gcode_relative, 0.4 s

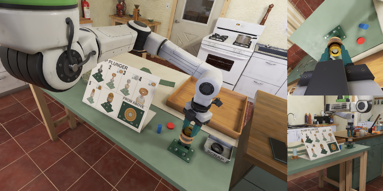R 651 -312 147, 0 0 -100, 53 85 0, 37. Base. Camera 157 -295 609, 75 32 -58, 46 -88 11

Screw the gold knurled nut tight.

G91 G1 X-0.2 Y0.4 Z0.0 A0.0 B0.0 C0.0 S49.9
